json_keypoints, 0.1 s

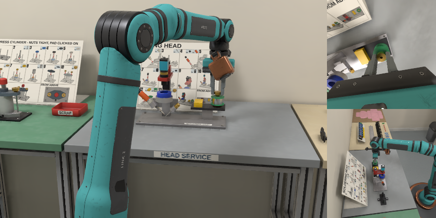R 750 -18 118, 1 0 -100, 26 -97 0, 25. Camera -568 -568 468, 82 49 -28, 51 -86 0
{"arm": {"points": [749.8, -18.0, 237.6, 744.6, 3.3, 117.5, 756.3, -39.9, 117.7]}}

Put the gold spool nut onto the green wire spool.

{"arm": {"points": [750.2, -18.4, 235.5, 747.8, -8.5, 115.5, 753.0, -28.0, 115.5]}}
